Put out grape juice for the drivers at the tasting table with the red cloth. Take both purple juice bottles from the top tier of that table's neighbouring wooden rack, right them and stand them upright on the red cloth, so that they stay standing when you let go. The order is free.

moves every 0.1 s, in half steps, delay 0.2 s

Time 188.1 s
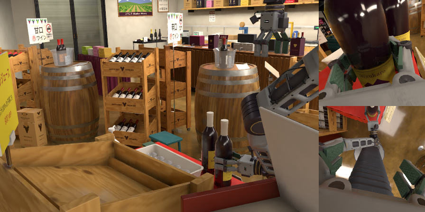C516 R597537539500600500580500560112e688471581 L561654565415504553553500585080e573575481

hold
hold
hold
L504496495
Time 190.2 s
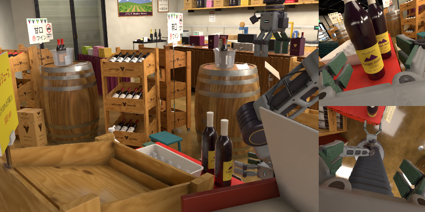C516 R597537539500600500580500560112e688471581 L581651554427503568568500573102e567579469

hold
hold
hold
hold
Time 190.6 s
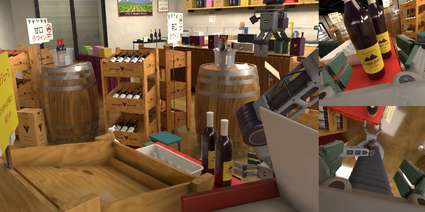C516 R597537539500600500580500560112e688471581 L581651554427503568568500573102e567579469

hold
hold
hold
hold
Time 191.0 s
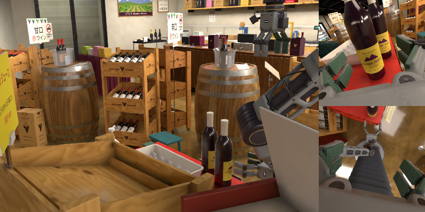C516 R597537539500600500580500560112e688471581 L581651554427503568568500573102e567579469

done
